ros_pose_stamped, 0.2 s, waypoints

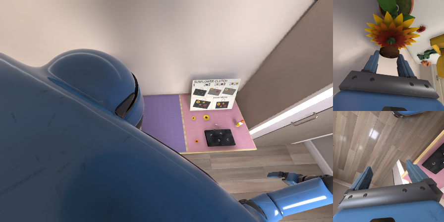R 488 -416 236, 0 0 -100, 0 100 0, 94. L 191 857 277, -9 66 -74, -99 -14 -1, 50. Base. Head 45 60. Camera 77 47 954, 35 35 -87, 71 -71 0
right_pose: {position: {x: 0.4885, y: -0.4157, z: 0.2356}, orientation: {x: 0.000, y: -1.000, z: 0.000, w: 0.000}}
right_gripper: {position: 0.0940}
left_pose: {position: {x: 0.1906, y: 0.8575, z: 0.2770}, orientation: {x: -0.705, y: 0.612, z: 0.268, w: 0.238}}
left_gripper: {position: 0.0505}
base: {forward: 0.0000, left: 0.0000, turn_left: 0.000}
head: {pan: 0.787, tilt: 1.046}

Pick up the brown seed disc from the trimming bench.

right_pose: {position: {x: 0.4886, y: -0.4158, z: 0.2355}, orientation: {x: 0.000, y: -1.000, z: 0.000, w: 0.000}}
left_pose: {position: {x: 0.1907, y: 0.8576, z: 0.2626}, orientation: {x: -0.705, y: 0.612, z: 0.268, w: 0.238}}
left_gripper: {position: 0.0405}
base: {forward: 0.0001, left: -0.0001, turn_left: 0.000}
